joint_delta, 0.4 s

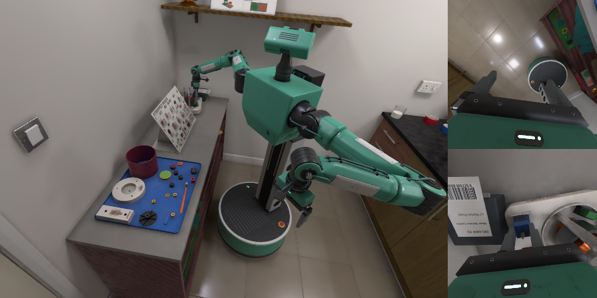R joints 86 120 -115 69 -76 64 -25, 60 -892 82, 0 0 -100, 51 86 0, 29. L joints 3 88 12 126 98 -103 37, 389 448 314, 0 0 -100, 0 -100 0, 110. Torso joints 662. Base. Camera 818 675 900, -44 -64 -63, -85 53 7

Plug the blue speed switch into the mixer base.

R498503501506499499503472 B500500500
